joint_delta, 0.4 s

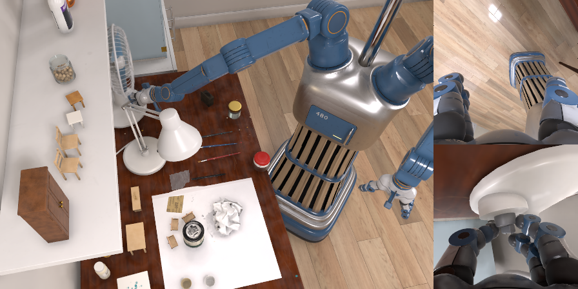R joints 28 85 -50 54 100 -18 -112, 445 -728 65, 10 -82 -56, 97 -5 24, 17, tips 0 -21 115, 16 22 117, -15 15 115. L joints -5 34 -23 119 -16 25 90, 405 271 211, 0 0 -100, 0 -100 0, 115, tips 0 72 116, 15 -71 117, -15 -71 117. Torso joints 265. Camera 1139 86 1292, -47 -28 -84, -55 83 3

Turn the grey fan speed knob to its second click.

R560501639379625350305485t500504498i497491496m500499500 L499501500500500500501500
